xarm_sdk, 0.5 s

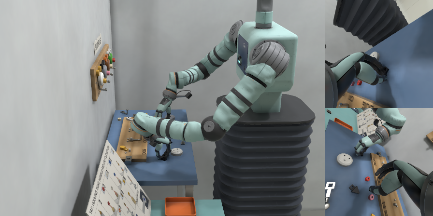R 394 -58 934, 0 0 -100, 71 71 0, 31, tips 13 18 104, 20 61 105, 5 61 105. L 401 96 853, 6 -8 -100, 82 58 1, 13, tips 12 -25 105, 20 -52 104, 5 -51 104. Base. Camera 410 1533 1639, -1 -93 -37, -100 1 -1
right.set_servo_cartesian([394.0, -58.2, 934.3, 179.7, 0.1, 134.9])
right.set_gripper_position(325)
right.move_thumb(12.9, 17.7, 104.2)
right.move_index(19.9, 61.1, 105.0)
right.move_middle(5.1, 61.1, 104.9)
left.set_servo_cartesian([401.0, 95.5, 853.4, 179.7, 5.7, 125.1])
left.set_gripper_position(140)
left.move_thumb(12.2, -25.4, 104.6)
left.move_index(19.8, -51.7, 104.3)
left.move_middle(5.4, -50.9, 103.8)
base.move(0.0, 0.0, 0.0)

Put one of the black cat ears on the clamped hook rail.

right.set_servo_cartesian([394.1, -58.2, 934.3, 179.8, 0.1, 134.9])
right.set_gripper_position(319)
right.move_thumb(13.1, 17.3, 104.2)
right.move_index(19.9, 60.5, 105.0)
right.move_middle(5.1, 61.2, 104.9)
left.set_servo_cartesian([411.7, 87.4, 884.0, 179.6, 5.6, 130.6])
left.set_gripper_position(0)
left.move_thumb(13.0, -30.8, 103.5)
left.move_index(19.1, -48.3, 104.1)
left.move_middle(5.4, -49.8, 103.4)
base.move(0.2, 0.1, 0.0)
